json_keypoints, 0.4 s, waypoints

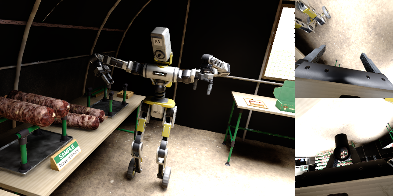R 483 -269 363, 20 72 -67, -96 27 0, 34. L 380 349 388, 0 0 -100, 64 77 0, 110. Base. Camera 1826 324 732, -93 -22 -30, -26 96 11
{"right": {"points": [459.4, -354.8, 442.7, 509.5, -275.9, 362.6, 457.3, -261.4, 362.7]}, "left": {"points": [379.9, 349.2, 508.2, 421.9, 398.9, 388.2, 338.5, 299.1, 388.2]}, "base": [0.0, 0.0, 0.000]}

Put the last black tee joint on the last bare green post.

{"right": {"points": [460.8, -354.8, 442.1, 506.5, -274.7, 362.0, 462.6, -262.5, 362.1]}, "left": {"points": [381.4, 349.2, 507.7, 423.1, 398.9, 387.6, 339.7, 299.1, 387.8]}, "base": [1.0, 0.0, -0.045]}
